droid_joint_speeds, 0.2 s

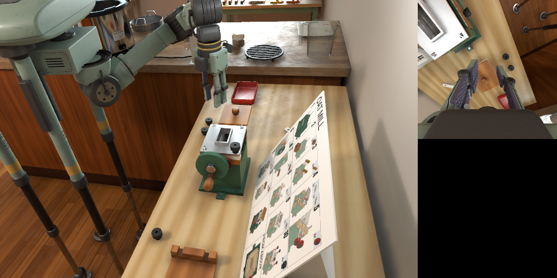R joints -45 110 65 107 -118 -107 56, 626 -94 184, -1 1 -100, -80 60 1, 38. Torso joints 618. Base. Camera 750 -908 645, -15 79 -60, 99 12 -9

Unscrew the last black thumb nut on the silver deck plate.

[0.76, -0.11, 0.05, -0.48, 0.27, -0.19, 1.73, 0.68, 0.009, 0.000, 0.000, 0.00]
